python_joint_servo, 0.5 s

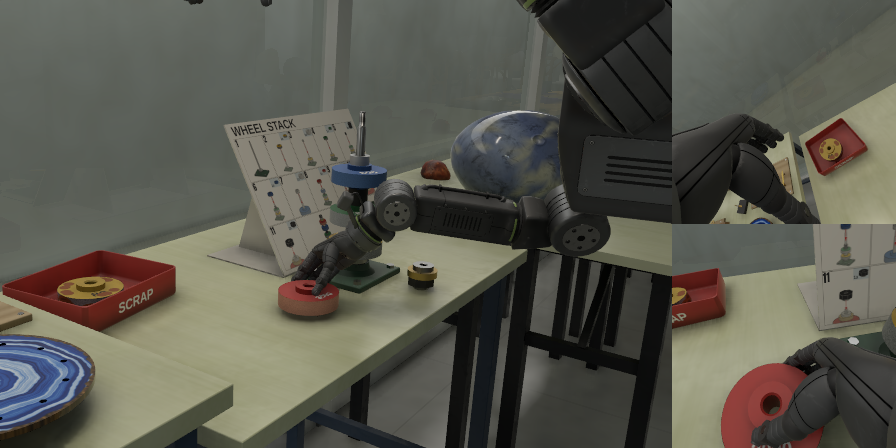R joints -1 29 -14 106 17 -56 83, 503 -219 773, 29 60 -75, 72 -65 -24, 68, tips 14 0 105, 18 81 107, 3 82 106, -10 81 102, -23 77 91. L joints 136 2 -117 73 -72 68 -115, 566 -52 1225, 0 0 -100, -100 0 0, 81, tips 13 10 103, 18 -89 104, 3 -90 105, -11 -90 102, -24 -88 86. Torso joints 725. Base. Camera 114 876 1207, 29 -92 -27, -95 -31 5
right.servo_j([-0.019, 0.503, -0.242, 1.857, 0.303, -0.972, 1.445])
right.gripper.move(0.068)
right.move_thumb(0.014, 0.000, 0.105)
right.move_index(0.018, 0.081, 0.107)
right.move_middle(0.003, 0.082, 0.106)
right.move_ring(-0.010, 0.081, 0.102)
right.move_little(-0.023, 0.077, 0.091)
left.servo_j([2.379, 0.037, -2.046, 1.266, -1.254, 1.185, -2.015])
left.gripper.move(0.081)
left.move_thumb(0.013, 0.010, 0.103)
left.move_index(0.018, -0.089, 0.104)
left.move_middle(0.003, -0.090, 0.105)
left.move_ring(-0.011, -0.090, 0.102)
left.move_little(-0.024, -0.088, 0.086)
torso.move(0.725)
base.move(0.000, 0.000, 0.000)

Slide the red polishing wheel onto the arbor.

right.servo_j([0.017, 0.591, -0.228, 1.962, 0.430, -1.066, 1.419])
right.gripper.move(0.053)
right.move_thumb(0.014, 0.032, 0.102)
right.move_index(0.017, 0.065, 0.108)
right.move_middle(0.004, 0.071, 0.105)
right.move_ring(-0.010, 0.077, 0.102)
right.move_little(-0.023, 0.079, 0.090)
left.servo_j([2.381, 0.040, -2.047, 1.274, -1.256, 1.183, -2.009])
torso.move(0.727)
